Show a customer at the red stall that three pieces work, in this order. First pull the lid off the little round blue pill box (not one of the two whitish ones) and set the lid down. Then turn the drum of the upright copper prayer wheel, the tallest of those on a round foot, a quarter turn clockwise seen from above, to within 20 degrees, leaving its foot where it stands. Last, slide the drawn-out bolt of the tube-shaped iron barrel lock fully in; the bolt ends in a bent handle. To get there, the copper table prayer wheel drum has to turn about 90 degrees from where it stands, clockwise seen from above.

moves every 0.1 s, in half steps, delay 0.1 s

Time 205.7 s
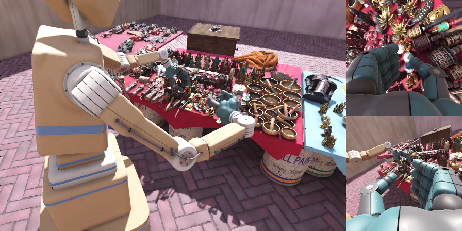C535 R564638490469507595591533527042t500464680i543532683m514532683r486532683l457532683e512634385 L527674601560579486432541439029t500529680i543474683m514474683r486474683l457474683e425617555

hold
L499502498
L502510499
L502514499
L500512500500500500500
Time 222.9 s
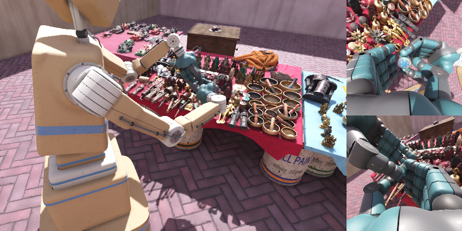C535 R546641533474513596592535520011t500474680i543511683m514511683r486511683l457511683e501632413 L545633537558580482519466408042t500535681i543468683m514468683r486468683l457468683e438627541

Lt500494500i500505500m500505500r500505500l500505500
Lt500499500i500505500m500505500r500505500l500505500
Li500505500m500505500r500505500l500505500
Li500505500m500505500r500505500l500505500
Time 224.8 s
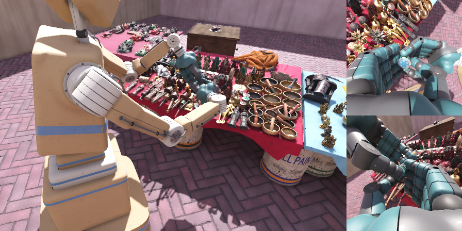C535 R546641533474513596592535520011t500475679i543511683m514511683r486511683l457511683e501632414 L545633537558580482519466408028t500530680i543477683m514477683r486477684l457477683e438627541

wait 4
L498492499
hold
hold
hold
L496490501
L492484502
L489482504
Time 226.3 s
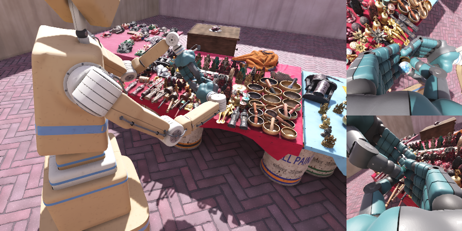C535 R546641533474513596592535520010t500474680i543511683m514511683r486511683l457511683e501632414 L543630538558580482519466408022t500527679i543479683m514479683r486479683l457479683e437625544

L490484501t500487496i500506499m500506499r500506499l500506499
Lt500492498i500505500m500505500r500505500l500505500
L498494499t500510506i500496503m500496503r500496503l500496503
Lt500508507i500499503m500499503r500499503l500499503
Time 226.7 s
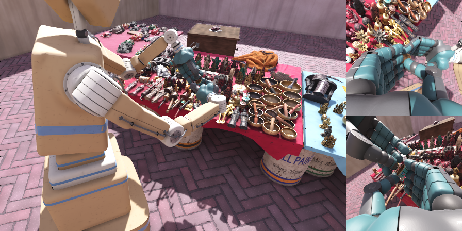C535 R546641533474513596592535520010t500474680i543511683m514511683r486511683l457511683e501632413 L541628539558580482519466408000t500511674i543488681m514488681r486488681l457488681e436623546

Lt500507506i500500502m500500502r500500502l500500502
Li500503501m500503501r500503501l500503501
Lt500498501i500505500m500505500r500505500l500505500
Lt500497501i500505500m500505500r500505500l500505500
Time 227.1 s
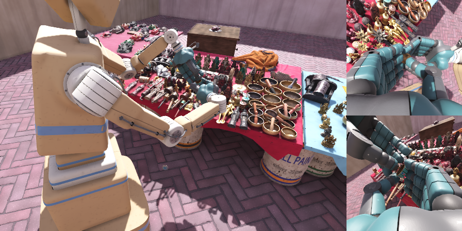C535 R546641533474513596592535520010t500474680i543511683m514511683r486511683l457511683e501632413 L541628539558580482519466408005t500518680i543487684m514487684r486487684l457487684e436623546

Lt500496501i500505500m500505500r500505500l500505500
L499496498502500499500t500502500i500494500m500494500r500494500l500494500
L499492496511496496500t500508500i500487500m500487500r500487500l500487500
L498490492520494492500t500514500i500483500m500483500r500483500l500483500
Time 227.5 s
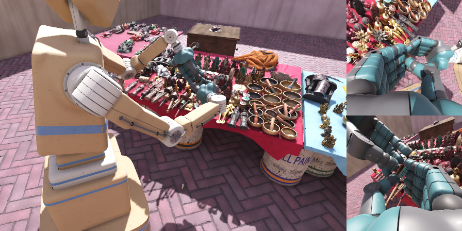C535 R546641533474513596592535520010t500474680i543511683m514511683r486511683l457511683e501632413 L541627539558580484519467408001t500517680i543489684m514489684r486489684l457489684e436624545

L499488490526492490500t500514500i500486500m500486500r500486500l500486500
L501488491530490489500i500491500m500491500r500491500l500491500
L501488491532488488500
L501488491530488489500
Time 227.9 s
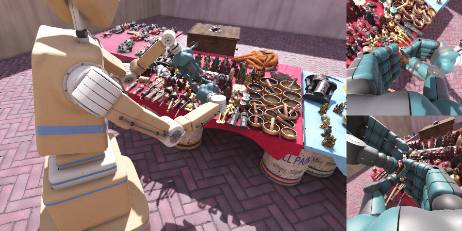C535 R546641533474513596592535520010t500474680i543511683m514511683r486511683l457511683e501632413 L541626538565576503523484404030t500529681i543473684m514473684r486473684l457473684e438632536

L501488491529490487500
L501490491531490486500
L501492491532488488500
L503492491532488488500
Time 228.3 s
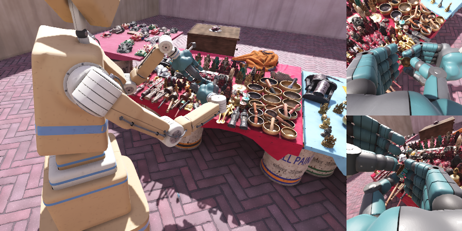C535 R546641533474513596592535520010t500474680i543511683m514511683r486511683l457511683e501632414 L542624536571566524530503405033t500531680i543472684m514472684r486472684l457472684e441642518

L505494490532488488500
L503496491532488488500
L502496493528490489500
L502496493522492491500
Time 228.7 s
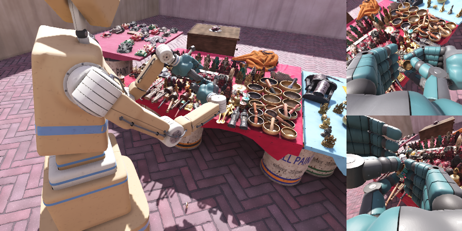C535 R546641533474513596592535520010t500474680i543511683m514511683r486511683l457511683e501632414 L543623535573553544539521410033t500531680i543472684m514472684r486472684l457472684e440650493

L501496496513494496500
L501496496506498498500
hold
L499498498
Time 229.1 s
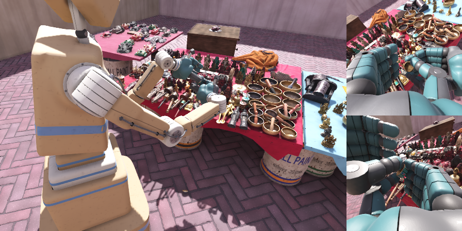C535 R546641533474513596592535520010t500474680i543511683m514511683r486511683l457511683e501632414 L543623535573547550542527413033t500531680i543472684m514472684r486472684l457472684e440651485

hold
hold
hold
L499498498
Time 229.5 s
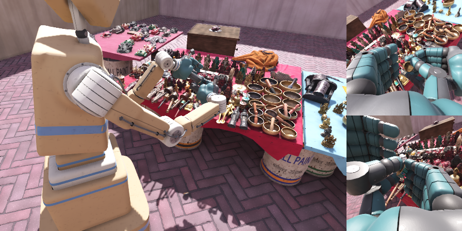C535 R546641533474513596592535520010t500474680i543511683m514511683r486511683l457511683e501632414 L543623535573547550542527413033t500531680i543472684m514472684r486472684l457472684e439651485

hold
hold
hold
L503500497t500498500i500501500m500501500r500501500l500501500
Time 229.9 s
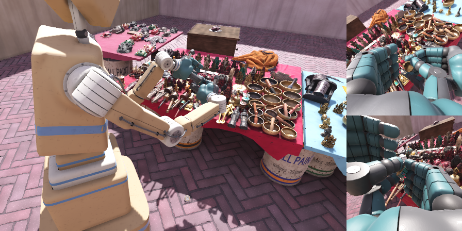C535 R546641533474513596592535520010t500474680i543511683m514511683r486511683l457511683e501632414 L543623535573547550542527413033t500531680i543472684m514472684r486472684l457472684e439651485

L507506496
L510510497
L508510498t500499500
L508510498
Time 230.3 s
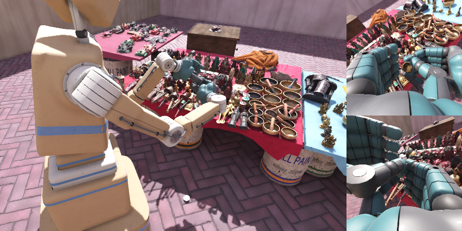C535 R546641533474513596592535520010t500474680i543511683m514511683r486511683l457511683e501632414 L545625535573547550542527413031t500530680i543473684m514473684r486473684l457473684e439651484

L510508497
L510508497
L508506498
L503502497
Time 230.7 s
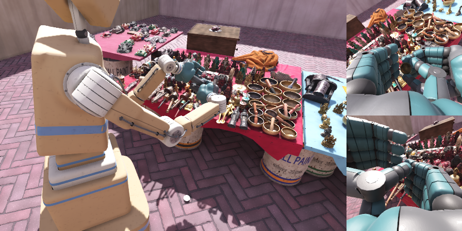C535 R546642533474513596592535520010t500474680i543511683m514511683r486511683l457511683e501632414 L547628535573547550542527413031t500530680i543473684m514473684r486473684l457473684e439651484

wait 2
Lt500501500
Lt500498500i500503500m500503500r500503500l500503500
Lt500495500i500505500m500505500r500505500l500505500
Li500505500m500505500r500505500l500505500
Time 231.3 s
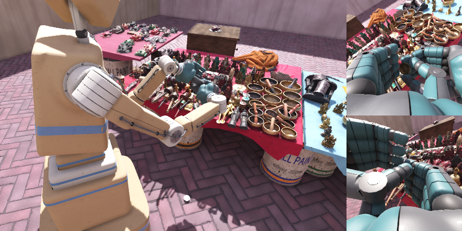C535 R546642533474513596591536520010t500475680i543511683m514511683r486511683l457511683e501632414 L547628535573547550542527413027t500528680i543475684m514475684r486475684l457475684e439651483

L500498500i500505500m500505500r500505500l500505500
Lt500496500i500505500m500505500r500505500l500505500
Lt500495500i500505500m500505500r500505500l500501500
Li500506500m500506500r500506500l500499500
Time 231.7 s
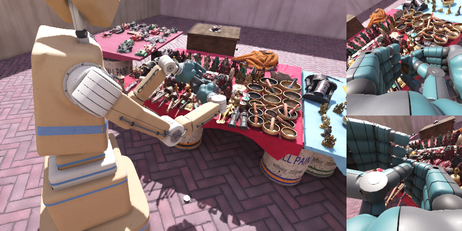C535 R546642533474513596591536520010t500475680i543511683m514511683r486511683l457511683e501632414 L547628535573547549542527413020t500526680i543480684m514480684r486480684l457480684e439651484

Lt500495500i500506500m500506500r500500499
Lt500494500i500506500m500506500
Li500507499m500507499r500499499
Lt500493499
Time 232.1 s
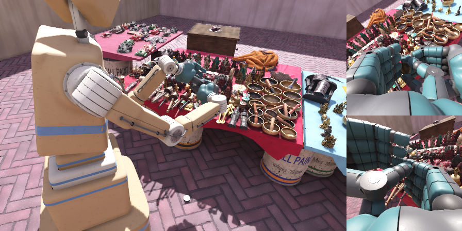C535 R546642533474514596591536520010t500475679i543512683m514512683r486512683l457512683e501631414 L547628535573547549541527413018t500524681i543481684m514481684r486481684l457481684e439651484

Lt500493499
Lt500492499
Lt500497499
hold
Lt500495498i500503499m500503499r500503499l500503499
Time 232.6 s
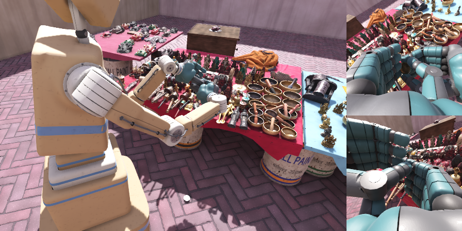C535 R546642533474514595591536520010t500476679i543512683m514512683r486512683l457512683e502631414 L547628535573547549541527413017t500523682i543481684m514481684r486481684l457481684e439651484

Lt500490497i500504499m500504499r500504499l500504499
Lt500486495i500506498m500506498r500506498l500506498
Lt500486495
hold
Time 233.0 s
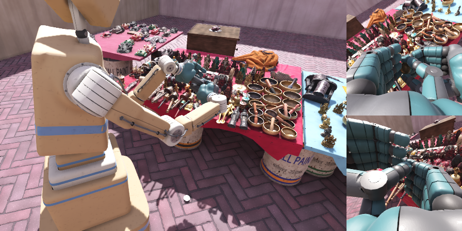C535 R546642533473514595591536520010t500476679i543512683m514512683r486512683l457512683e502631414 L547628535573547549541527413013t500521680i543482684m514482684r486482684l457482684e439651484

hold
Rt500508497i500495498m500495498r500496498l500496498 Lr500506498
Rt500501500i500501500m500501500r500501500l500501500 Lt500490497
Rt500499500
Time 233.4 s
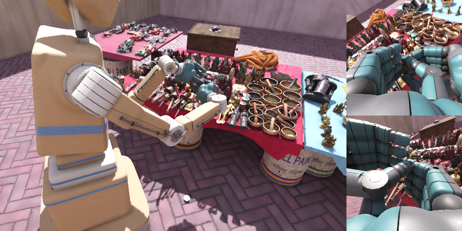C535 R546642533474514595591536520011t500475679i543512683m514512683r486512683l457512683e501631414 L547628535573547549541527413012t500520680i543482684m514482684r486482684l457482684e439651484

Rt500498500i500501500m500501500r500501500l500501500
Rt500498500i500501500m500501500r500501500l500501500
Rt500497499i500502499m500502499r500502499l500502499
Rt500491500i500507498m500512499r500512499l500512499
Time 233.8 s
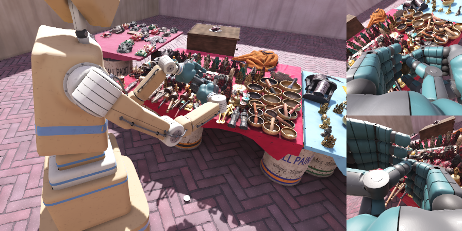C535 R546641533474513596591535520017t500473680i543515684m514515684r486515684l457515684e501632414 L547628535573547550542527413012t500520680i543482684m514482684r486482684l457482684e439651484

Rt500487500i500509498m500514499r500514499l500514499 Lt500493498i500504499m500504499r500503499l500504499
R499496496t500487501i500513499m500512500r500512500l500512500 Lt500496499i500502499m500502499r500502499l500503499
Rt500494500i500508500 Lt500495499i500503499m500503499r500503499
Rt500500501 Lt500496499i500502499m500502499r500502499
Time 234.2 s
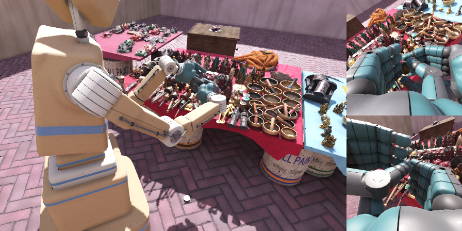C535 R546641532474513596592535520039t500462680i543527683m514527683r486527683l457527683e501632414 L547628535573547550542527413013t500521680i543482684m514482684r486482684l457482684e439651484

Rt500504500i500501500
Rt500506500 Lt500495498
Rt500505500
hold
R499494490t500495500i500507500m500507500r500507500l500507500
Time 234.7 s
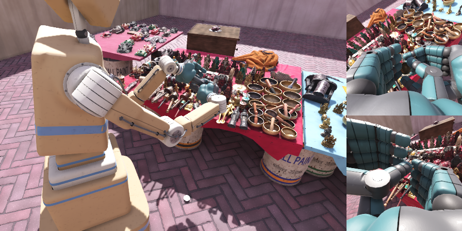C535 R546641532474513596592535520037t500466680i543529683m514529683r486529683l457529683e501632414 L547628535573547550542527413013t500521681i543482684m514482684r486482684l457482684e439651484

R504492474
R508490458 L495490497
R511490448 L489478497
R511488446 L482470501500502500500
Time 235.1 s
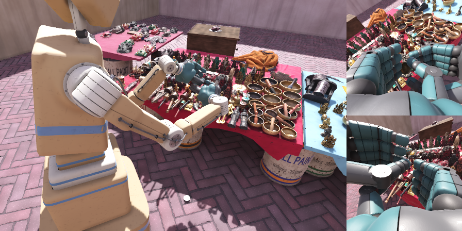C535 R548640525475513596592535519048t500461680i543536683m514536683r486536683l457536683e501635408 L546627535573547550542527413013t500521681i543482684m514482684r486482684l457482684e439651484

R512488444 L476470511501508504500
R511488446 L475488533504516507500
R511490448 L478512557508528512500t500494498i500503499m500503499
R509490447 L478532572509536516500t500493498r500503499l500504499
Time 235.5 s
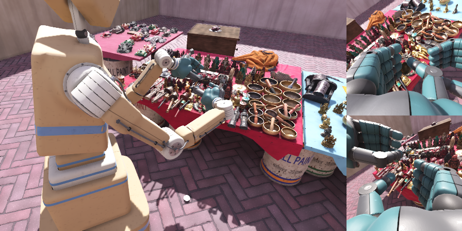C535 R551639514475513596592535519049t500461680i543536683m514536683r486536683l457536683e502638400 L542625541576549543530531410013t500521681i543482684m514482684r486482684l457482684e433650504

R509492441 L478538578507538517500t500491497i500504499m500504499r500504499l500505498
R506492431 L476540580508540519500t500490497
R502494424 L476538580508540519500t500490496i500505498m500505498r500505498
R500494418 L475538581507540517500t500489496l500505498
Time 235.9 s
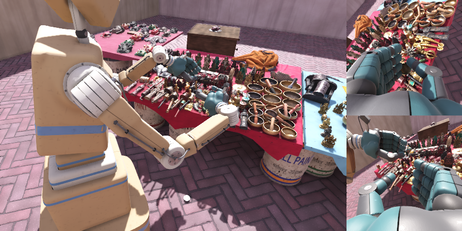C535 R553638499475514596592535519049t500461680i543536683m514536683r486536683l457536683e502642389 L538634558578558524499539408012t500520680i543482684m514482684r486482684l457482684e414637539

R498496417 L477536580509540516500
R497498415 L477538580509540516500
R497498415 L477538582509538516500
R498496417 L479536582509538516500
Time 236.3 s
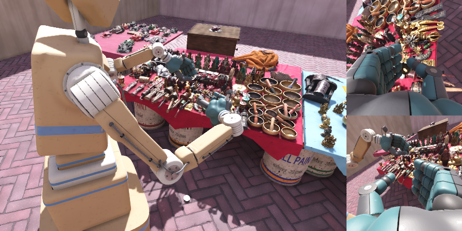C535 R552638481475514596592535519049t500461680i543536683m514536683r486536683l457536683e500644374 L533644575574567505467543416012t500520680i543483683m514483683r486483683l457483683e406623554

R498496417 L478536580510538518500
R498498425 L480536579510538518500
R498498446 L483536574509536516500
R498498467 L484540563509530514500
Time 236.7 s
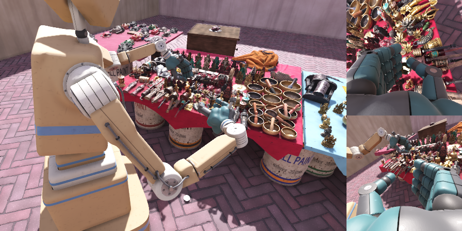C535 R552638466475514596592535519049t500461680i543536683m514536683r486536683l457536683e499644361 L529652592565576489440541432012t500520680i543483683m514483683r486483683l457483683e415615558

R500498485 L488544543507520508500
R498496494 L491544526506510505500
L494538514
L496526507
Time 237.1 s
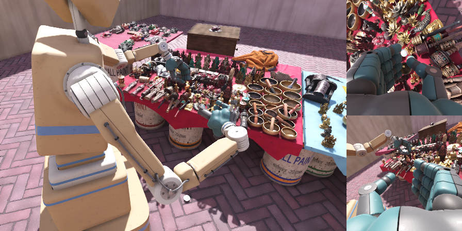C535 R552638465475513596592535520049t500461680i543536683m514536683r486536683l457536683e499644359 L527662599560578484432541439012t500520680i543483683m514483683r486483683l457483683e422614557

Lt500492497i500504499m500504499r500503499
Lt500495499i500502500m500502500r500502500l500503499
Lt500496499
hold
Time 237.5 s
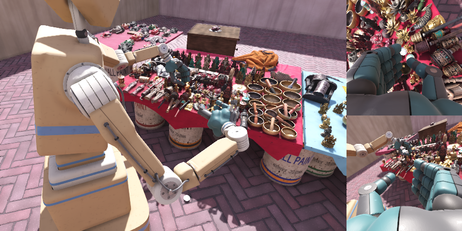C535 R552638465474513596592535520049t500461680i543536683m514536683r486536683l457536683e499644359 L527664600560579485432541439013t500521681i543482684m514482684r486482684l457482684e422614557

hold
hold
R502498499 L498494499
hold
hold
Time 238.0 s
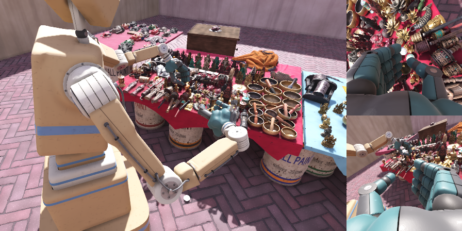C535 R552638465474513596592535520049t500461680i543536683m514536683r486536683l457536683e499644359 L527664600560579486432541439013t500521681i543482684m514482684r486482684l457482684e422614557

hold
L498502499497488503500
L499512498491478505500
L499520498489472505500t500494498
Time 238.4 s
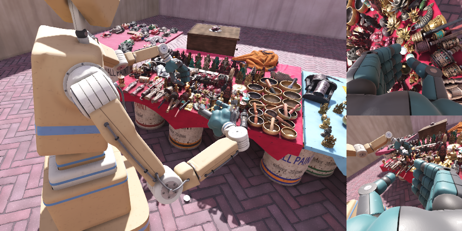C535 R552638465474513596592535520049t500461680i543536683m514536683r486536683l457536683e499644359 L527666600560579488436537433013t500521681i543482684m514482684r486482684l457482684e422616556

L499522498491470505500t500493498i500503499m500503499r500503499l500504498
L499522498493476504500l500505498
L499524498496486501500t500491497i500504499m500504499r500504499
L498522499498494501500t500490496i500504498m500504498r500504498
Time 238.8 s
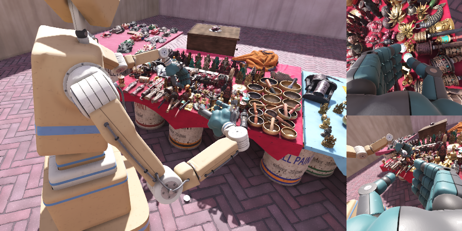C535 R552638465474513596592535520049t500461680i543536683m514536683r486536683l457536683e499644359 L528672600559580493448531421013t500521681i543482684m514482684r486482684l457482684e422619554

L495522497t500491497
L498520499t500495498i500502499m500502499r500502499l500503498
L498520499t500496499l500503499
L498516499
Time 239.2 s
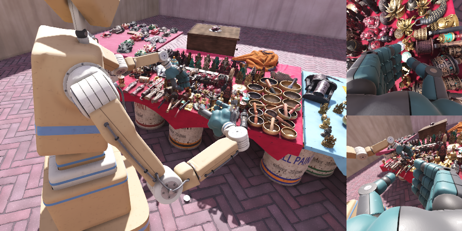C535 R552638465474513596592535520049t500461680i543536683m514536683r486536683l457536683e499644359 L527677601559581493448531420013t500521681i543482683m514482683r486482683l457482683e423620553

L496512499
L494512500
L496510499
L498510499
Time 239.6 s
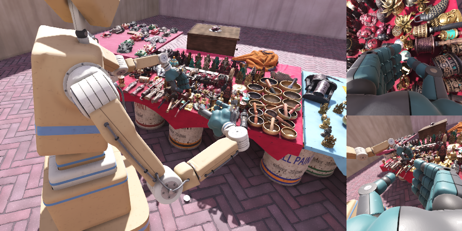C535 R552638465474513596592535520049t500461680i543536683m514536683r486536683l457536683e499644359 L527681601559581493448531420013t500521681i543482683m514482683r486482683l457482683e423621552

L498510499
L497510497
L499508496
L499504498
